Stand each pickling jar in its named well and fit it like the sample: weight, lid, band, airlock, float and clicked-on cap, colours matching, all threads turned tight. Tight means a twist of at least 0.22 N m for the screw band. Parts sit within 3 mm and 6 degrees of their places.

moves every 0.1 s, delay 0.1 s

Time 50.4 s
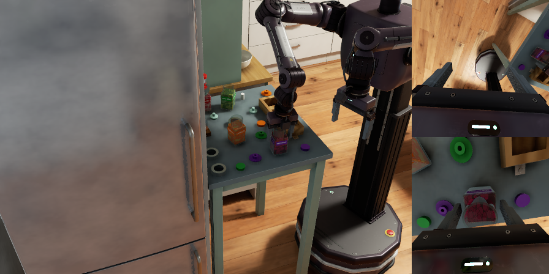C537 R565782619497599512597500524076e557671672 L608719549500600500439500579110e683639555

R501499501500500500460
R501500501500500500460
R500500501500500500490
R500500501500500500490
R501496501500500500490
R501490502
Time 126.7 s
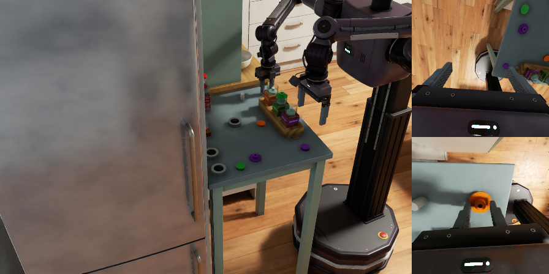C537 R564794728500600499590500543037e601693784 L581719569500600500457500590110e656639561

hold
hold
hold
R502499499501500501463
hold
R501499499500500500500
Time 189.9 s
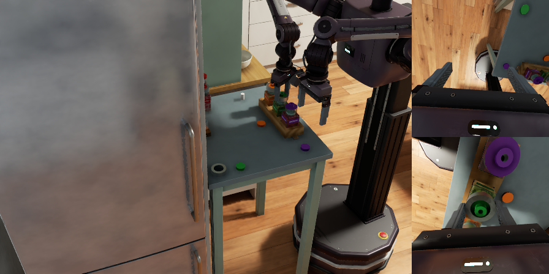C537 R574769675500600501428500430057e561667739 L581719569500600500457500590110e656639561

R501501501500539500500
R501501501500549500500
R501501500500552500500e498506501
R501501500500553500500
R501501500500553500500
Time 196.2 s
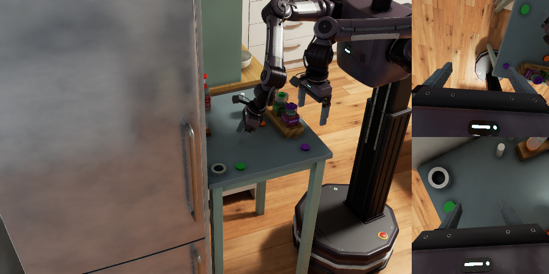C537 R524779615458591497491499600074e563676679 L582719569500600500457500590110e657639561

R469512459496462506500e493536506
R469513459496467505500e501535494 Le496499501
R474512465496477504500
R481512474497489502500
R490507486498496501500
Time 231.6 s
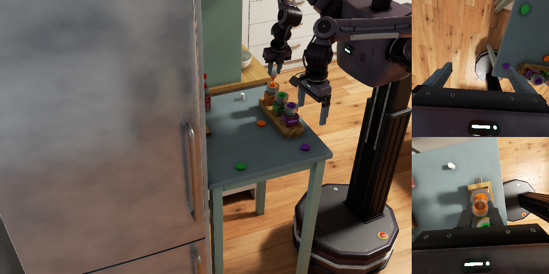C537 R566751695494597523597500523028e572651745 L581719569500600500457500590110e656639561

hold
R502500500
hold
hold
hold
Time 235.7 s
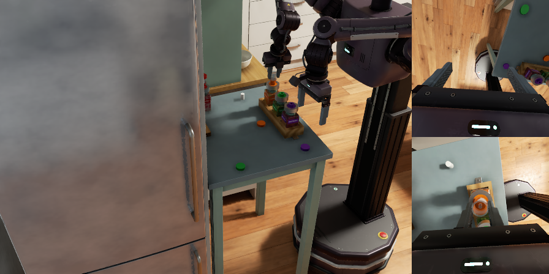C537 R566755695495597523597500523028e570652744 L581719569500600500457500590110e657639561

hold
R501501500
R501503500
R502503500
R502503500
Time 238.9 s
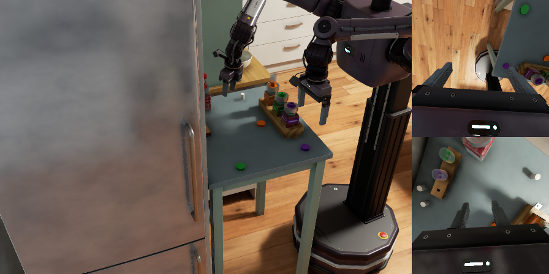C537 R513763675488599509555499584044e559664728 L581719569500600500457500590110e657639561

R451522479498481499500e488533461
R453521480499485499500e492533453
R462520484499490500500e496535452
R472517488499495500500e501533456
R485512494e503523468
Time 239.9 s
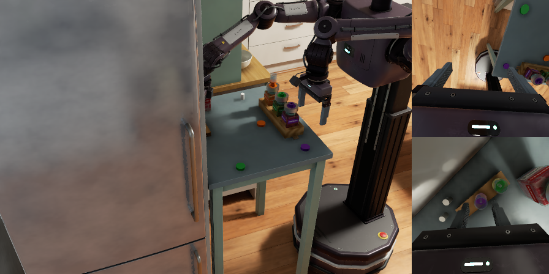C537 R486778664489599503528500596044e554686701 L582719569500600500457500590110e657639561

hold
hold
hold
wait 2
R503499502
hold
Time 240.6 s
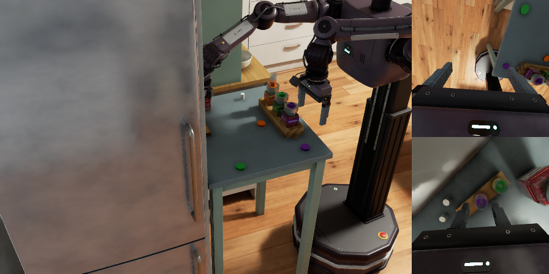C537 R486778664489599503528500596044e554686700 L581719569500600500457500590110e657639561

hold
hold
R502506502
R502513502
R503517502
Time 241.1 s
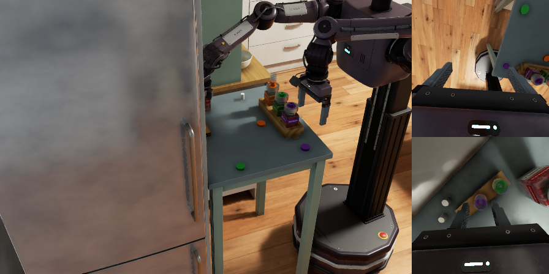C537 R486780664489599503529500596044e554686701 L582719569500600500457500590110e657639561

R502516501
R502512501
R502506501
R503502501
hold
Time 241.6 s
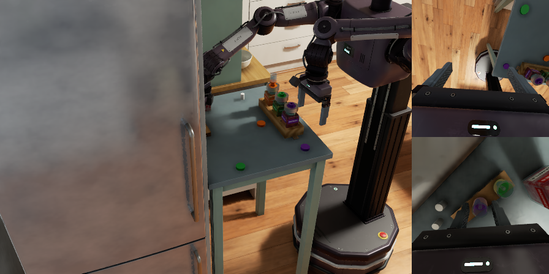C537 R486787664489599504529500596044e555691699 L581719569500600500457500590110e657639561

hold
R502499501500500500460
R502499501500500500460
R502499501500500500460
hold
R503499501500500500468
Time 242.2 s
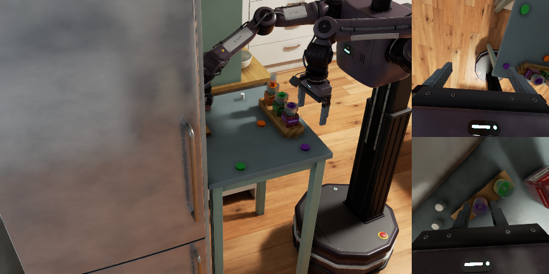C537 R486787664489599504528500596032e555691699 L581719569500600500457500590110e657639561

hold
R502497501
R502488502
R503477501
R508467501500497500500
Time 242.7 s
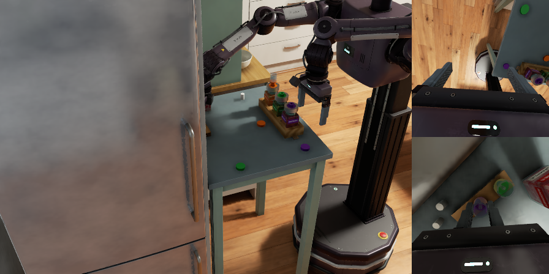C537 R486786664489599504528500596029e555690699 L581719569500600500457500590110e657639561

R514462500500493500500
R525462500500490500500
R536465498500488500500
R547472496500485500500
R555479495500482499500
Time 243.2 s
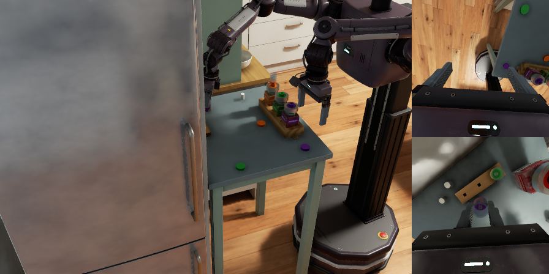C537 R496766663487599502515500599029e555675713 L581719569500600500457500590110e657639561

R559485494500479499500e506484525
R561489494500478499500e506487520
R562491494500477499500e506491517
R562491494500477499500e505493513
R562491494500478499500e504493508
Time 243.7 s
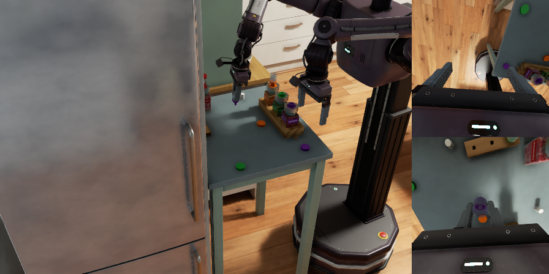C537 R527757659488599497476500597029e558667729 L581719569500600500457500590110e657639561

R562491494500478499500e504492503
R562492494501480499500
R563491493501482499500
R563491493500485499500
R560492494500488499500
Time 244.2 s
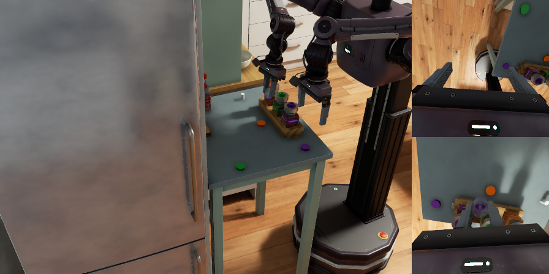C537 R560752656490599493441500580029e561662731 L581719569500600500457500590110e657639561

R547496496500493499500e500492483
R530500498500497499500
R515502499
R506502500
R502501500
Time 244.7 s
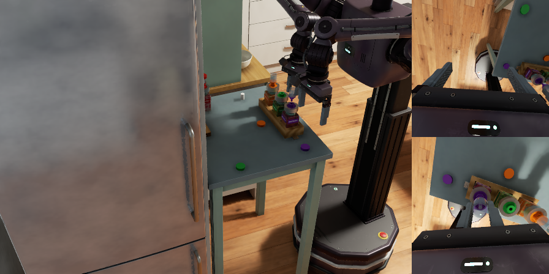C537 R581751654491599492431500573029e561659724 L582719569500600500457500590110e656639561

hold
R502500501
hold
hold
hold
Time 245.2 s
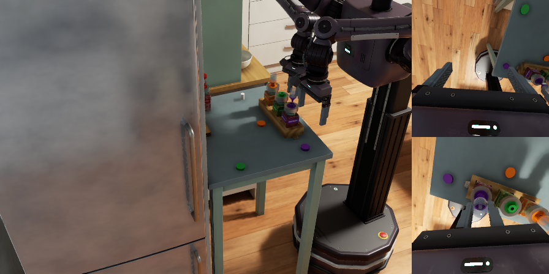C537 R581751654492599492431500573029e560659724 L582719569500600500457500590110e656639561

hold
hold
R500500500
R499500500
hold
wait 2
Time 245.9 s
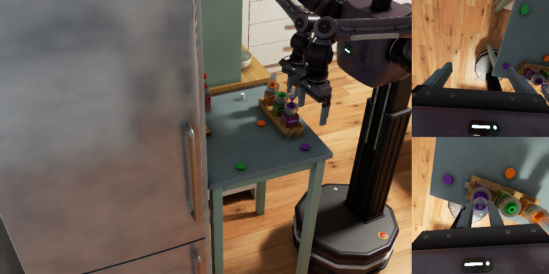C537 R581752654492599492431500573029e560659724 L581719569500600500457500590110e656639561

R501501501
R501503501
R501505501
R501505501
R501504500
R501503500
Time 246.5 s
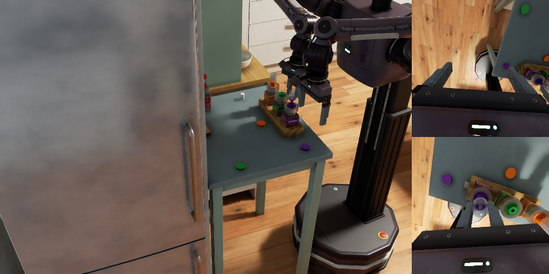C537 R581754654492599492431500573029e560661723 L581719569500600500457500590110e656639561

R501503501
R501502501
hold
hold
R501503501
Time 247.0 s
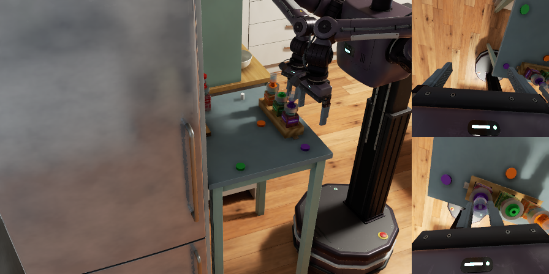C537 R581755654492599492431500573029e559661723 L581719569500600500457500590110e657639561

R501506501
R501508500
R501508500
R501509501
R501512501
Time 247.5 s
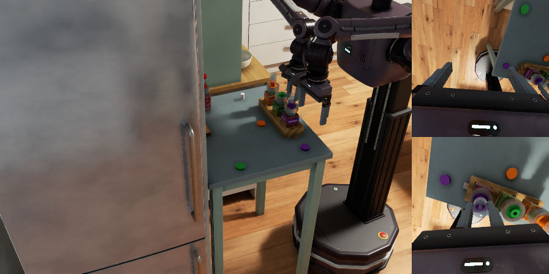C537 R581757654491599492431500573029e559663722 L582719569500600500457500590110e656639561

R501513501
R501514501
hold
hold
R502508501
R502504501
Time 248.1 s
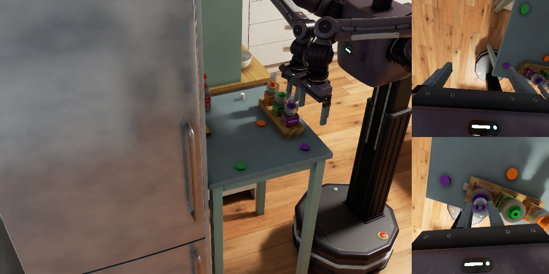C537 R581758654491599491432500573029e558663722 L582719569500600500457500590110e656639561

R502500501
R502495501
R502492501
R503490501
hold
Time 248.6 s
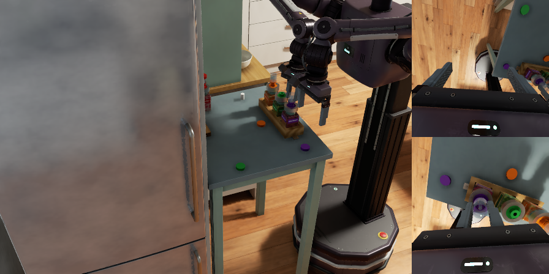C537 R580757653491599492431500573029e559663722 L581719569500600500457500590110e657639561

hold
R501498501
hold
hold
R502501501
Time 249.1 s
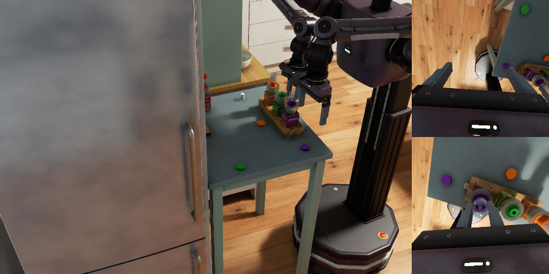C537 R580755653491599492431500573029e559662723 L581719569500600500457500590110e657639561

R502504501e500500497
R502504501
R502502501
R502502501
hold
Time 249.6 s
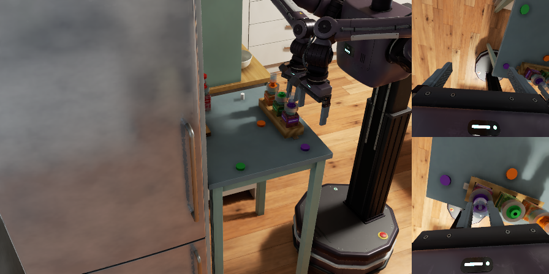C537 R581757653491599492431500573029e559662722 L581719569500600500457500590110e657639561

hold
R502499501501500499516
hold
hold
hold
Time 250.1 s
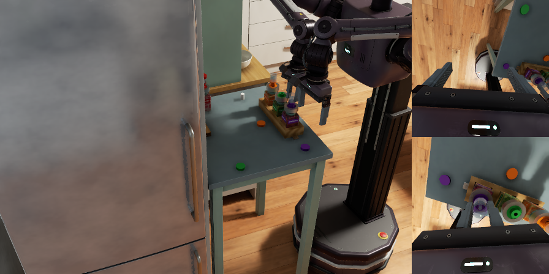C537 R581758653491599492431500573029e559662721 L581719569500600500457500590110e657639561

hold
hold
R500500501
hold
hold
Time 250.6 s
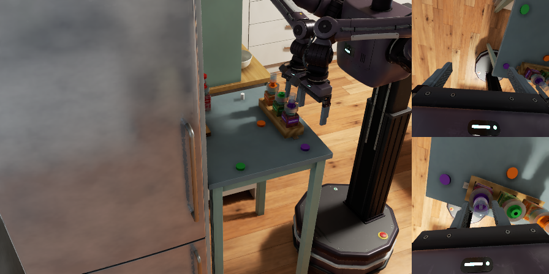C537 R581758654492599492431500573045e559662721 L582719569500600500457500590110e657639561

hold
R501489501
R501478501
R498474501
R494476503500499500500e509484512
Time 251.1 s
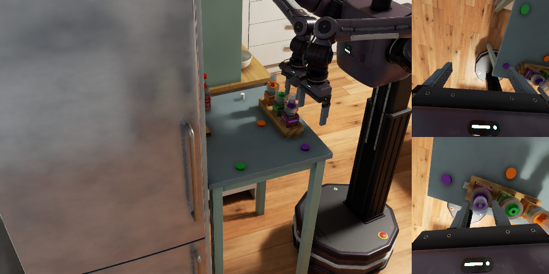C537 R581753654492599492431500573045e560660723 L581719569500600500457500590110e657639561

R484482505500498500500e511483516
R472489507500498500500e507493520
R459499510500496500500e502505521
R448507513500494500500e500511520
R443512514500493500500e499512516
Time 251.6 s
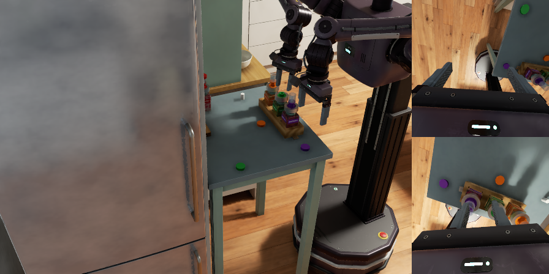C537 R568746656492599492428500570045e564656733 L582719569500600500457500590110e656639561

R443515514500493500500e496516511
R444516514500492501500
R445516514500491501500
R445516513500491501500
R445516513499492501500
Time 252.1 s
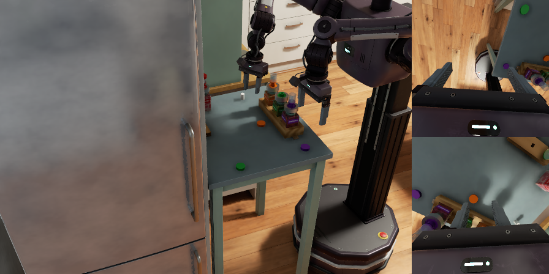C537 R537754664494599491419501559045e562663738 L581719569500600500457500590110e657639561

R445516513499492501500
R444516512500491501500e488520481
R444516512500492501500
R446517512500493501500e488521470
R450518511500494501500e489523466
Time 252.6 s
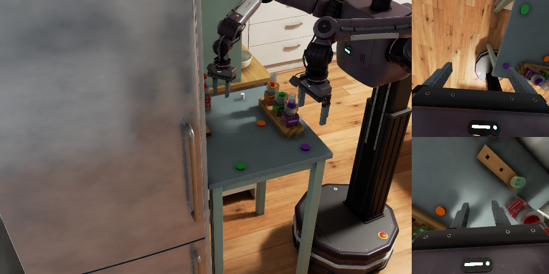C537 R505763671496599489411501545045e558671731 L581719569500600500457500590110e657639561

R455521510500496501500
R465521507500497501500
R476519504
R488515501
R497510500e499518484
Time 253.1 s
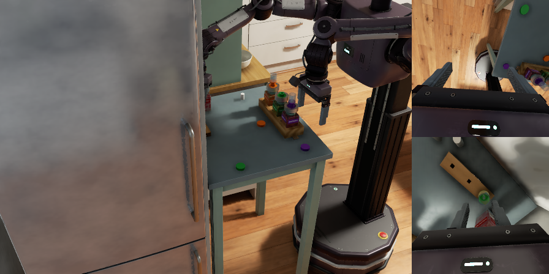C537 R483775677496599489408501539045e553683714 L581719569500600500457500590110e657639561

R501505500
R502502500
R502500500
hold
hold
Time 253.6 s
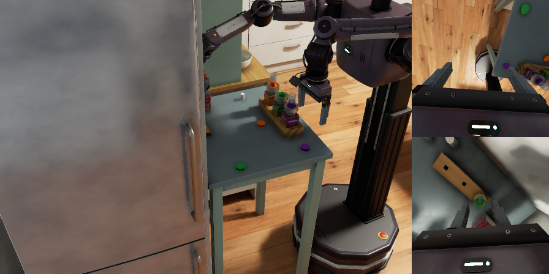C537 R481778677495599489408500539045e553687711 L581719569500600500457500590110e657639561

hold
hold
hold
R504499501
R504498501
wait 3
